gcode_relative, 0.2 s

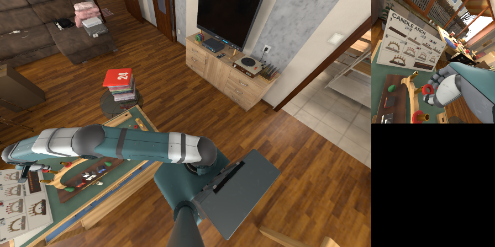R 530 611 1057, -2 -1 -100, 63 78 -2, 25, tips 15 27 124, 24 67 126, 6 65 125. Base. Camera -9 131 1711, 38 -31 -87, -63 -77 0

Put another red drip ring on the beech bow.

G91 G1 X-0.2 Y6.6 Z-10.9 A0.0 B-0.1 C0.8 S9.9
